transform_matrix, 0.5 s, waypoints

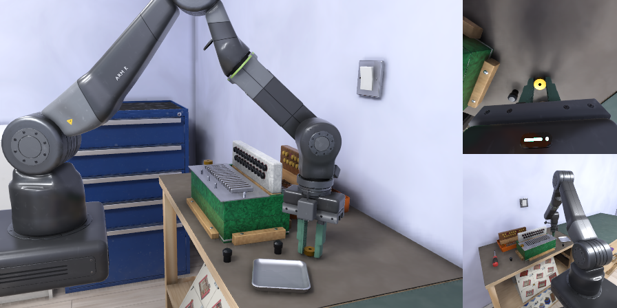R 557 -234 16, 0 1 -100, 64 -77 -1, 23. Base. Camera 161 -893 387, 32 92 -23, 95 -32 1
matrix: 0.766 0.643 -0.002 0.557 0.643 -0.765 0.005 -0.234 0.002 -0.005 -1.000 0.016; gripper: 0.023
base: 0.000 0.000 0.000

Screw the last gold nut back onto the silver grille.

matrix: 0.375 0.927 0.001 0.535 0.927 -0.375 0.003 -0.210 0.003 0.000 -1.000 0.113; gripper: 0.000
